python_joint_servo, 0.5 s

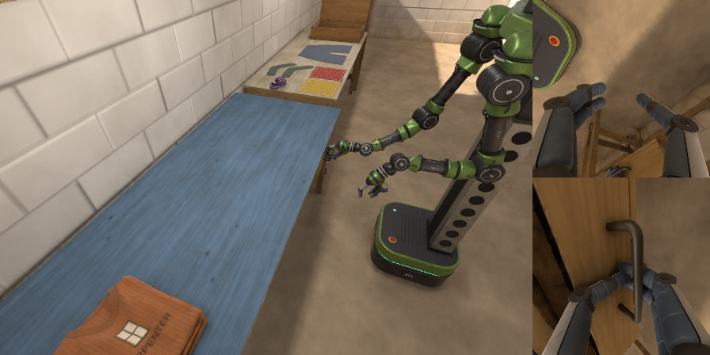R joints -28 14 50 -130 -38 -44, 666 -20 696, 77 0 -64, -64 -1 -77, 0, tips 0 3 139, 12 5 145, -12 5 145. L joints 8 -24 116 -22 -48 -142, 397 293 731, 17 0 -98, 80 58 14, 42, tips 0 30 145, 12 -29 147, -12 -29 147. Torso joints 581. Base. Camera 482 1379 1725, 30 -69 -67, -92 -38 -2
right.servo_j([-0.497, 0.248, 0.866, -2.260, -0.659, -0.769])
right.gripper.move(0.000)
right.move_thumb(0.000, 0.003, 0.139)
right.move_index(0.012, 0.005, 0.145)
right.move_middle(-0.012, 0.005, 0.145)
left.servo_j([0.144, -0.426, 2.031, -0.378, -0.833, -2.483])
left.gripper.move(0.042)
left.move_thumb(0.000, 0.030, 0.145)
left.move_index(0.012, -0.029, 0.147)
left.move_middle(-0.012, -0.029, 0.147)
torso.move(0.581)
base.move(0.000, 0.000, 0.000)

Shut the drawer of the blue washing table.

right.servo_j([-0.488, 0.281, 0.829, -2.270, -0.655, -0.756])
right.move_thumb(0.000, 0.001, 0.140)
right.move_index(0.012, 0.000, 0.143)
right.move_middle(-0.012, 0.000, 0.143)
left.move_thumb(0.000, 0.031, 0.145)
left.move_middle(-0.012, -0.030, 0.146)
